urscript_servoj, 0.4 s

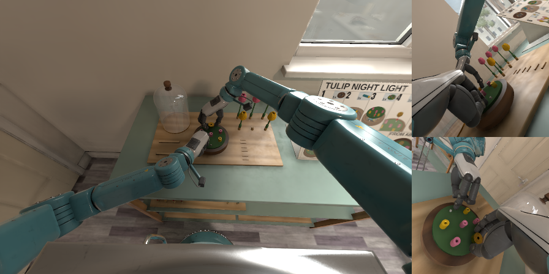R joints 80 2 -82 32 112 -71 -82, 569 -12 62, 0 0 -100, -21 98 0, 27, tips 15 26 124, 24 67 125, 6 68 125. L joints 32 28 -67 113 -24 -51 64, 477 7 54, 49 -24 -84, -76 35 -55, 0, tips 21 -44 80, 18 -43 122, 6 -43 74. Torso joints 302. Base. Camera 143 2 549, 59 1 -80, 2 -100 0
servoj([1.4002, 0.0368, -1.4287, 0.5566, 1.9542, -1.2318, -1.4312]) # right
rq_move(184) # right
set_thumb([0.015, 0.026, 0.124]) # right
set_index([0.024, 0.067, 0.125]) # right
set_middle([0.006, 0.068, 0.125]) # right
servoj([0.5667, 0.4898, -1.1633, 1.9738, -0.4135, -0.8832, 1.1154]) # left
rq_move(255) # left
set_thumb([0.021, -0.044, 0.080]) # left
set_index([0.018, -0.043, 0.122]) # left
set_middle([0.006, -0.043, 0.074]) # left
set_torso([0.302])
set_base([0.000, 0.000, 0.0000])

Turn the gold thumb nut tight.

servoj([1.3912, 0.1103, -1.4407, 0.7039, 1.9234, -1.1405, -1.2773]) # right
rq_move(208) # right
set_thumb([0.015, 0.030, 0.124]) # right
set_index([0.023, 0.062, 0.125]) # right
set_middle([0.006, 0.064, 0.125]) # right
servoj([0.5615, 0.4885, -1.1696, 1.9523, -0.4128, -0.8780, 1.1167]) # left
set_thumb([0.021, -0.045, 0.080]) # left
set_index([0.020, -0.033, 0.117]) # left
set_middle([0.007, -0.043, 0.075]) # left
